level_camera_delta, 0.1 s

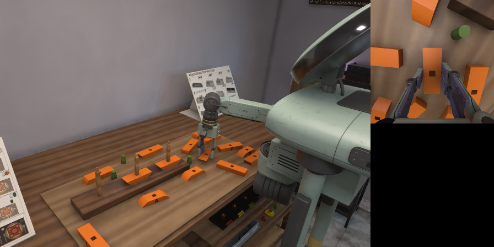R 132 620 1065, 0 100 0, -91 0 42, 37. Base. Camera 654, 2 41 91, 100 -6 0

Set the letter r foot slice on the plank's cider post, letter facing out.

R500492500500500500490
